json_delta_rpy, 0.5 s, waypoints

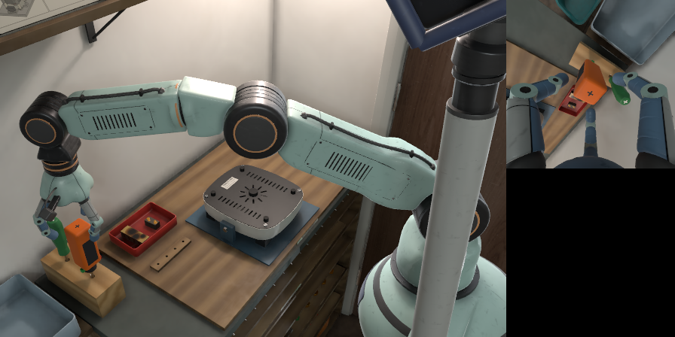R 582 362 226, 4 2 -100, 100 5 4, 75, tips 0 -45 146, 40 22 147, -39 23 147. Base. Camera -93 712 892, 45 -65 -61, -82 -57 0

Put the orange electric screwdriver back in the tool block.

{"arm": {"position": {"x": -32.2, "y": -56.4, "z": 34.4}, "rotation": {"roll": 0.4, "pitch": -0.2, "yaw": 0.0}, "thumb": {"thumb_x": 0.0, "thumb_y": 0.1, "thumb_z": 0.0}, "index": {"index_x": 0.2, "index_y": -0.3, "index_z": 0.4}, "middle": {"middle_x": 0.3, "middle_y": -0.1, "middle_z": 0.0}}}
